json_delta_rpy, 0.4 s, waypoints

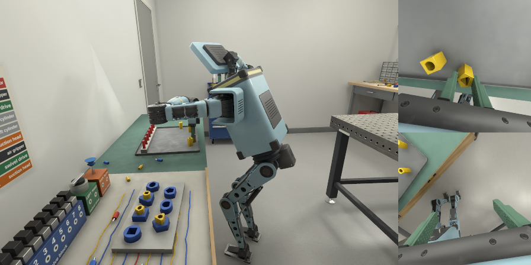R 307 -303 331, 0 0 -100, 0 -100 0, 110. L 317 148 55, 0 0 -100, 43 -90 0, 28. Base. Camera -381 1263 528, 48 -81 -33, -87 -49 -4

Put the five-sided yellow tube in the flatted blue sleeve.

{"right": {"position": {"x": -0.3, "y": 1.0, "z": 0.0}, "rotation": {"roll": -0.2, "pitch": 0.0, "yaw": 0.0}}, "left": {"position": {"x": 3.7, "y": 13.6, "z": 60.0}, "grip": 0.18}, "base": {"forward": 0.3, "left": -0.7, "turn_left": 0.0}}
